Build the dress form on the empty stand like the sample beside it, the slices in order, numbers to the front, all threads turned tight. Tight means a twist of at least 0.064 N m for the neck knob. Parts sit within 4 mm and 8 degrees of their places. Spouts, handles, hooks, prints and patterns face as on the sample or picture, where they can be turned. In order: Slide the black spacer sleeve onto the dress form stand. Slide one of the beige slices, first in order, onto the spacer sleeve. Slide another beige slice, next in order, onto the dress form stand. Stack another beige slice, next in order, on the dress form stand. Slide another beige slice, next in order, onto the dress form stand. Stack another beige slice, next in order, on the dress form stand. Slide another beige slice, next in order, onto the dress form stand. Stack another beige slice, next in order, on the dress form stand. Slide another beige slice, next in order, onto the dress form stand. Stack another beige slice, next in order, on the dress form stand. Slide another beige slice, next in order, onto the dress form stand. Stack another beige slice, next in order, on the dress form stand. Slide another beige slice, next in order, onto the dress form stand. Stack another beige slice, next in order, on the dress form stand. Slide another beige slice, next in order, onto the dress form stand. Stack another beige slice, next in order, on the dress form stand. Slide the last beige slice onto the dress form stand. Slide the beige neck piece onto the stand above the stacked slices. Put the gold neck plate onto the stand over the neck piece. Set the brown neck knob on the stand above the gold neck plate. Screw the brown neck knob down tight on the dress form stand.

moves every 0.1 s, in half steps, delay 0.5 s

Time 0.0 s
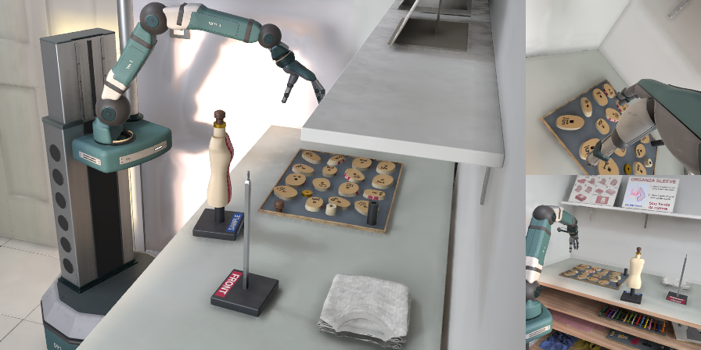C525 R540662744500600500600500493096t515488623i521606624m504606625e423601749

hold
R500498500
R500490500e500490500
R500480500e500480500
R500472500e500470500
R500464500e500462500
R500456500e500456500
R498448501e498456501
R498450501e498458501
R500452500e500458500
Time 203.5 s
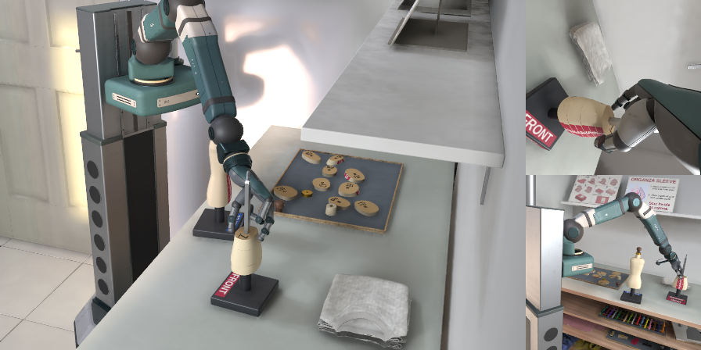C525 R500675553475580446590498456036t515511624i515583626m506542568e457573651

Rm499504506
R501500497t500505500i500495500m499502503
R506490504502500499500m500500499
R510480515502498499500i500495500
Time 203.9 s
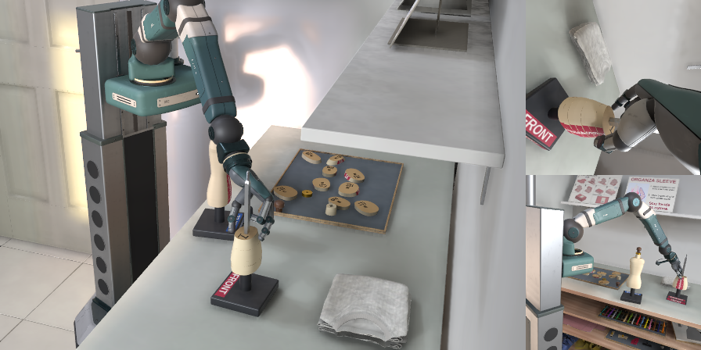C525 R500675553475580445590498457037t515511624i515583626m507542573e457573651

R516472532500496500500t500503500
R527476554500492500500t500505499i500495499m500500497
R535486570500490500500t500505499i500495499m500500497
R543498582503488501500t500499500i500501500m500500501
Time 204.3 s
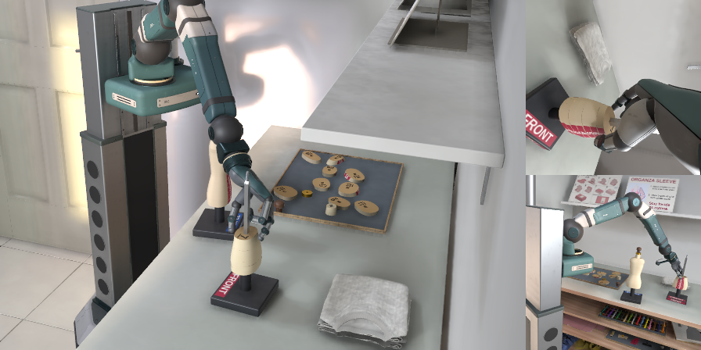C525 R500675554475580445590498457035t515513624i515581626m506544576e457573651

R546508590507488502500m500500502
R549512593509488501500t500497501
R551514592511488502500
R553516591512488504500
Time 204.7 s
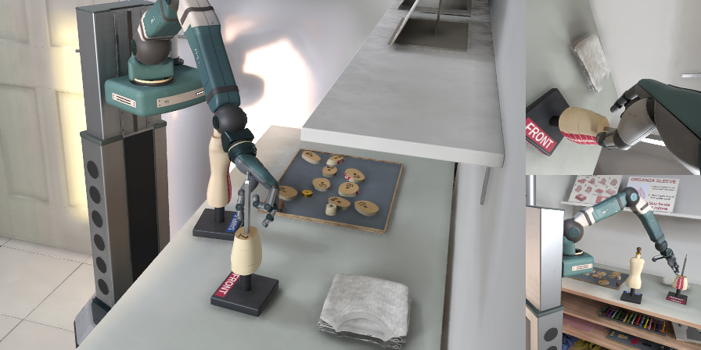C525 R506670564478580444592498461025t515519624i515574625m506544572e458565657

R551516592515488505500
R550516594517488504500
R548516595517490506500
R546520596517490506500
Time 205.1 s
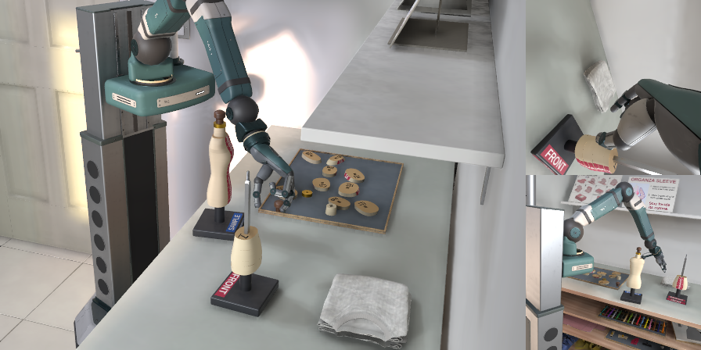C525 R516673583483583447595501470030t515516624i515577625m506544574e462561664

R544520597517492506500
R541522598520494508500
R537522599520494508500
R535524600518496508500
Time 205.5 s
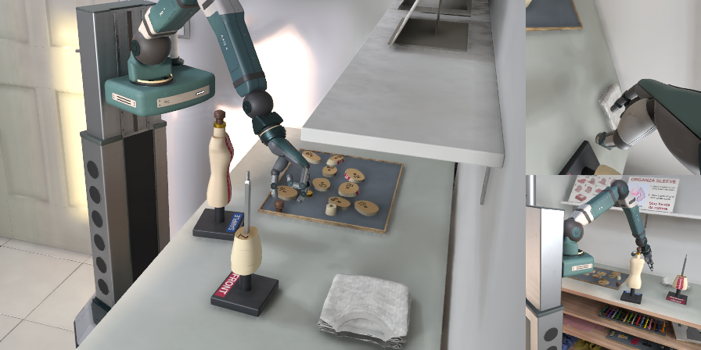C525 R525676601484587454597507478030t515516625i515577625m506544574e466559669

R533524599518498508500
R533524599519498510500
R533522601519500510500
R534520603518502508500
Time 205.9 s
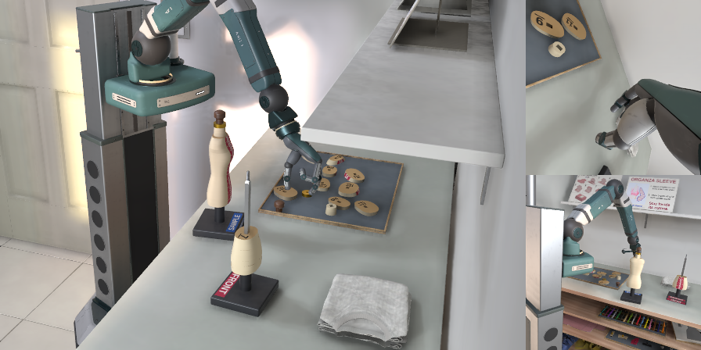C525 R533680621481592465598514485030t515516625i515577625m506544574e472558675

R531518601518504508500
R531518601516506509500
R533518601515508507500
R534516603515508507500
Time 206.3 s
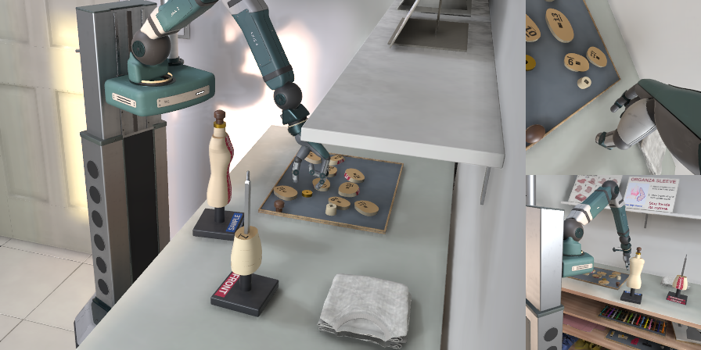C525 R540686642476594477597522490030t515516625i515577625m506544574e478559682

R534514603513510506500
R533514601513510506500
R533516601510510505500
R533518601510508503500
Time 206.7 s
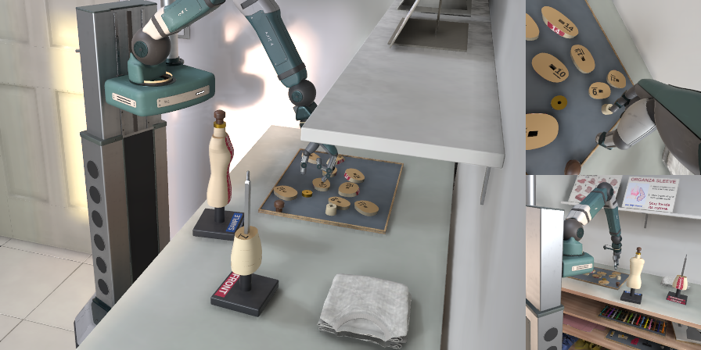C525 R546690664469595490595530490030t515516625i515577625m506544574e484561690

R531522601507500502500
R529528596503492503500
R525534578503488501500
R519536561500488500500
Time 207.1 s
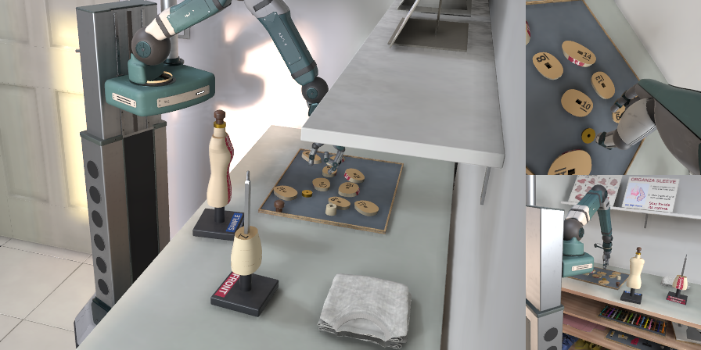C525 R553693686464593501593535486030t515516625i515577625m506544574e490564698

R509534537499492498500
R504526518
R501514508
hold
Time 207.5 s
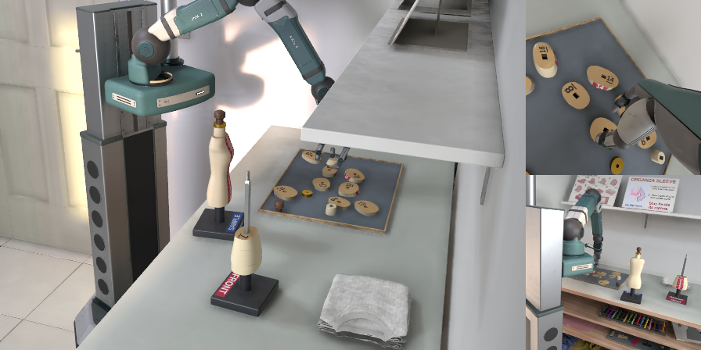C525 R560698706462592504592538489030t515516625i515577625m506544574e496570708

R500500500500500500500
hold
hold
R498504501
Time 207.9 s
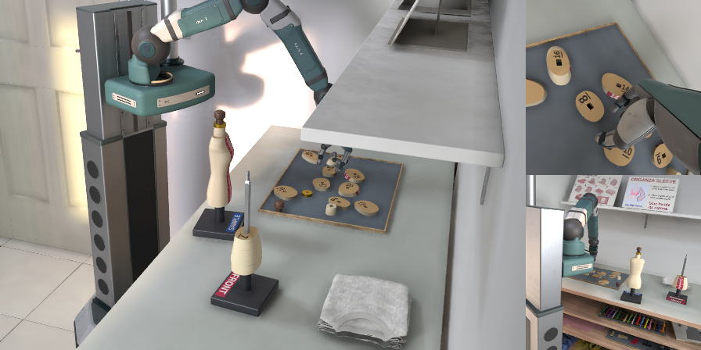C525 R562705713462593503592538494030t515516625i515577625m506544574e500576713

R498508501
R500514500
R502518499
R499516498
R497512499
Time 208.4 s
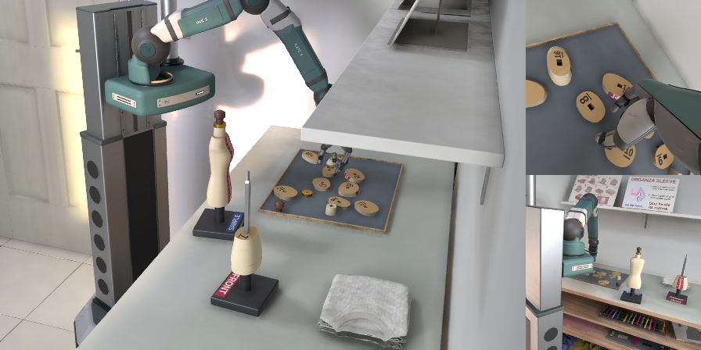C525 R562705713462593503592538494030t515516625i515577625m506544574e500576713

R493506503500498500500
R488502509
R478500510500498500500
R469500514500498500500
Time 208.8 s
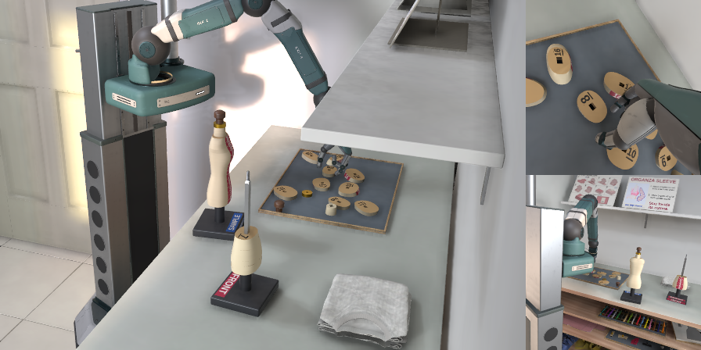C525 R562708713462593503592538494030t515516625i515577625m506544574e501578713

R464500518500496500500
R466500523500496500500
R474500522500496500500
R485498516500496500500
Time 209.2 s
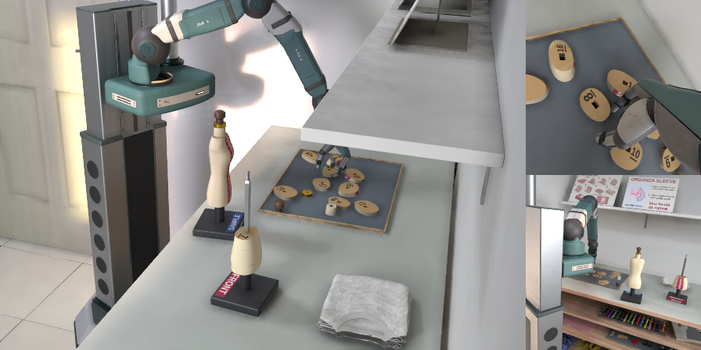C525 R560710714462593502592538495030t515516625i515577625m506544574e501578714

R494486507
R500476500t500495500i500505500
R504478500500496500500t500486500i500514500
R507488506497490499500
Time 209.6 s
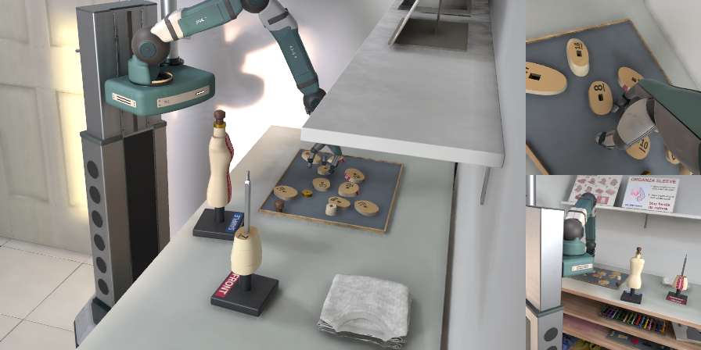C525 R553710718463593501593537497030t515516625i515578625m506544574e499575716

R509496512495480493500
R509498518491468488500
R510500520489460481500
R510500522486456475500
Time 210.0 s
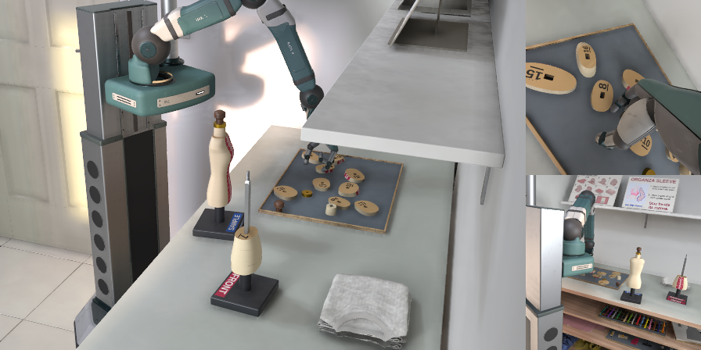C525 R552707719463593501593537498031t515515625i515579625m506544574e498572716

R511500524486458469500
R511500524487462464500
R511502524488468462500
R511502524489476466500
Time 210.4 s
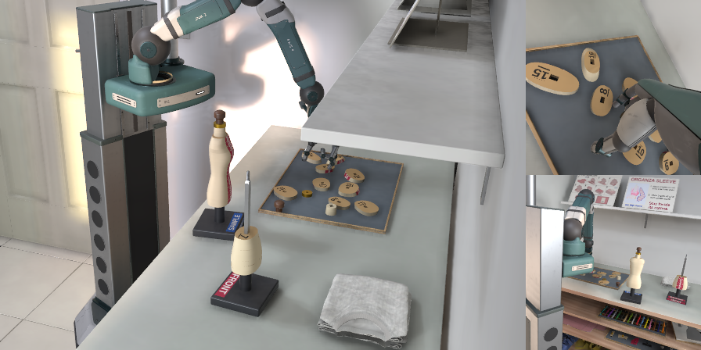C525 R554705721468594492594533511050t515502625i515591625m506544574e497571718

R510502520493484475500
R508502516496490482500
hold
hold
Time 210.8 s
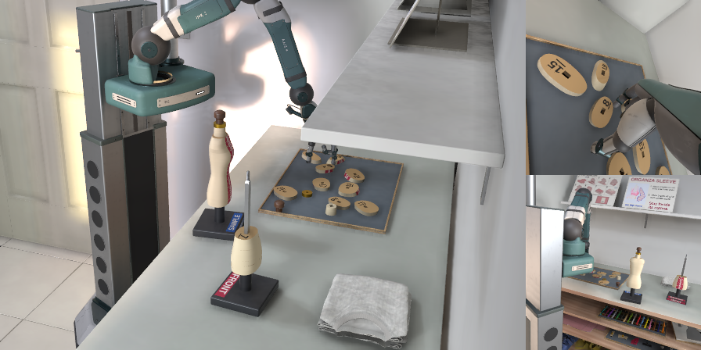C525 R557706725494597475592515537051t515502625i515591625m506544574e497570722

R500500500500500500500
hold
hold
R499502496497498499500
